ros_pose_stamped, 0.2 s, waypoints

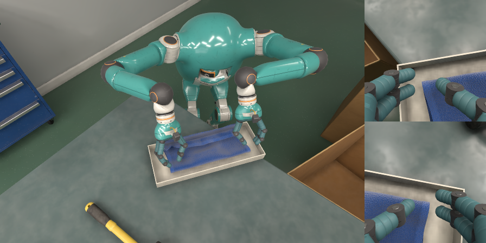R 685 -248 85, 53 9 -85, 38 -91 15, 26, tips 0 -22 146, 12 21 147, -12 20 147. L 632 39 82, 52 13 -85, 0 -99 -15, 26, tips 0 22 145, 12 -21 146, -12 -21 146. Camera 1039 -243 773, -60 5 -80, 9 100 -1
right_pose: {position: {x: 0.6854, y: -0.2480, z: 0.0850}, orientation: {x: 0.937, y: 0.209, z: 0.278, w: 0.016}}
right_gripper: {position: 0.0258}
right_thumb: {thumb_x: 0.0000, thumb_y: -0.0222, thumb_z: 0.1456}
right_index: {index_x: 0.0115, index_y: 0.0210, index_z: 0.1466}
right_middle: {middle_x: -0.0115, middle_y: 0.0205, middle_z: 0.1465}
left_pose: {position: {x: 0.6319, y: 0.0387, z: 0.0819}, orientation: {x: -0.961, y: 0.018, z: -0.267, w: 0.072}}
left_gripper: {position: 0.0256}
left_thumb: {thumb_x: 0.0000, thumb_y: 0.0221, thumb_z: 0.1451}
left_index: {index_x: 0.0115, index_y: -0.0208, index_z: 0.1462}
left_middle: {middle_x: -0.0115, middle_y: -0.0205, middle_z: 0.1463}

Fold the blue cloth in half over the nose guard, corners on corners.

right_pose: {position: {x: 0.6898, y: -0.2478, z: 0.0840}, orientation: {x: 0.931, y: 0.213, z: 0.295, w: 0.017}}
right_gripper: {position: 0.0269}
right_thumb: {thumb_x: 0.0000, thumb_y: -0.0221, thumb_z: 0.1456}
right_index: {index_x: 0.0115, index_y: 0.0211, index_z: 0.1466}
right_middle: {middle_x: -0.0115, middle_y: 0.0212, middle_z: 0.1466}
left_pose: {position: {x: 0.6362, y: 0.0413, z: 0.0808}, orientation: {x: -0.957, y: 0.027, z: -0.279, w: 0.076}}
left_gripper: {position: 0.0257}
left_index: {index_x: 0.0115, index_y: -0.0199, index_z: 0.1461}
left_middle: {middle_x: -0.0115, middle_y: -0.0213, middle_z: 0.1465}
